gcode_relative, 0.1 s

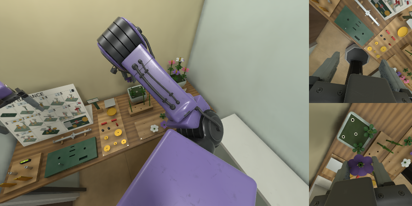R 553 -439 246, 1 -8 -100, -98 -20 1, 53. L 565 37 404, 0 0 -100, 0 -100 0, 94. Base. Head -55 52. Camera 94 -62 730, 35 -50 -79, -82 -57 0

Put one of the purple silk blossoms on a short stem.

T1 G91 G1 X0.9 Y0.1 Z-0.2 A0.0 B0.0 C0.0 S46.6
